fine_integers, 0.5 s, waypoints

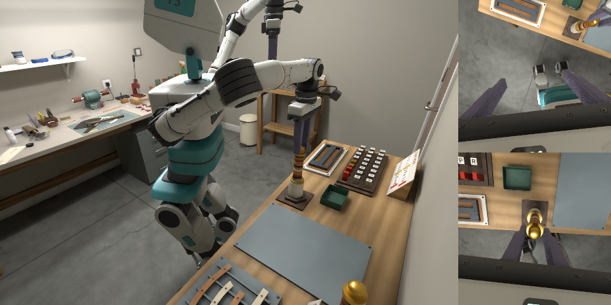R 455 -96 214, 0 0 -100, -52 -85 0, 37. L 337 160 439, 0 0 -100, 0 -100 0, 128. Base. Camera 389 -832 604, -22 85 -49, 97 22 -5
45542,-9622,21366,30219,-8467,-16,3737,33678,16020,43933,31395,23,14,12800,0,0,0

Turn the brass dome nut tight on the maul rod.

45559,-9631,21275,30389,8005,-82,3737,33669,16028,43922,31396,25,9,12800,-14,-1,1
